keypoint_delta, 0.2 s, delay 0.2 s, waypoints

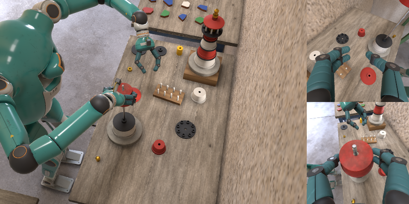R -69 1180 876, 31 63 71, 92 0 -40, 75, tips 0 -50 145, 12 41 147, -12 43 147. L 39 1264 1081, 22 64 -74, -96 0 -29, 37, tips 0 28 145, 12 -27 147, -12 -26 147. Base. Camera 1504, 4 82 58, 100 -4 0

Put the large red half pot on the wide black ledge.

R501596500511503493484503506t500515499i500488499m500488499 L501500501503499501495500498t500500500i500500501m500501500 B500500500
